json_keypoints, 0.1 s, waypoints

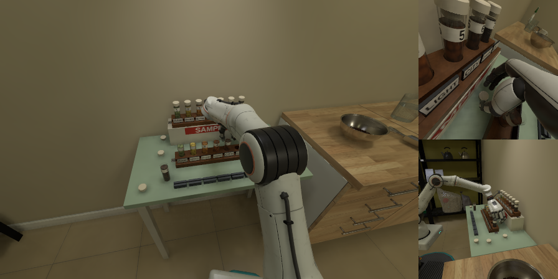R 770 151 49, 21 11 -97, 47 -88 0, 44, tips 21 34 177, 34 99 178, 9 99 178, -14 57 93, -31 56 84. Base. Head 7 38. Camera 28 169 614, 78 10 -62, 13 -99 0
{"arm": {"points": [745.5, 138.0, 165.1, 755.3, 179.8, 48.5, 785.6, 123.2, 48.5], "thumb": [20.8, 33.5, 176.9], "index": [33.5, 99.1, 177.9], "middle": [8.6, 99.1, 177.8], "ring": [-14.1, 57.5, 93.5], "little": [-30.6, 55.8, 84.3]}, "base": [0.0, 0.0, 0.000], "head": [0.131, 0.669]}

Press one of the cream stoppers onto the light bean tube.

{"arm": {"points": [745.6, 138.1, 166.5, 755.4, 180.0, 49.9, 785.8, 123.3, 49.8], "thumb": [20.9, 33.5, 176.9], "index": [33.5, 99.0, 177.9], "middle": [8.5, 99.2, 177.8], "ring": [-14.1, 57.5, 93.7], "little": [-29.8, 55.8, 83.8]}, "base": [-0.2, -0.5, 0.000], "head": [0.123, 0.673]}
